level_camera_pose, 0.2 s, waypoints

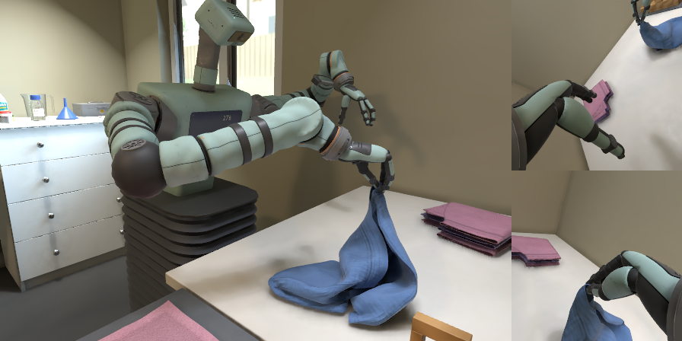R 244 176 623, 41 87 27, 87 -28 -41, 0, tips 13 35 105, 18 42 105, 3 41 107. L 296 89 998, 3 100 -4, -62 5 78, 81, tips 13 10 103, 18 -89 104, 3 -90 105. Base. Camera 366, 0 23 97, 100 -1 0
R561544406541587527587472459000t500500500i500500500m500500500 L574522500503600496438505578081t500500500i500500500m500500500 B500500500

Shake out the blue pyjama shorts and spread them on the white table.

R562550411535590524591473469000t504530484i498481489m502487492 L573523498503600496439505579081
